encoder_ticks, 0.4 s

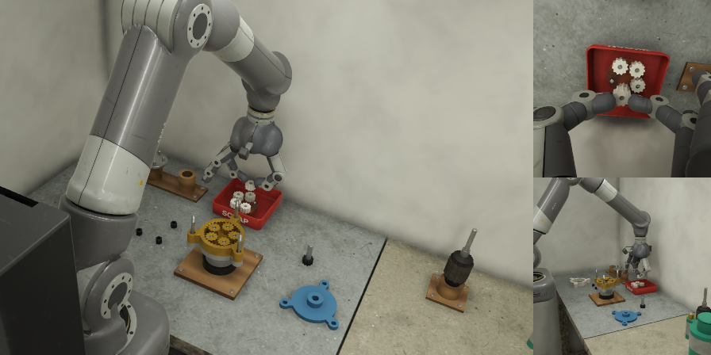R joints 3 26 -1 102 -14 61 -114, 598 -26 87, 0 2 -100, -5 100 2, 14, tips 0 -20 158, 30 98 175, 0 17 160, -30 102 173. Torso joints 655. Camera -376 -415 853, 77 28 -58, 41 -90 11
2078,2340,2037,3209,1886,2744,746,14,0,-20,158,30,98,175,0,17,160,-30,102,173,655

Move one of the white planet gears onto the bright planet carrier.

1956,2342,2043,3173,1868,2782,969,0,0,-15,156,30,94,177,0,10,157,-30,98,175,655
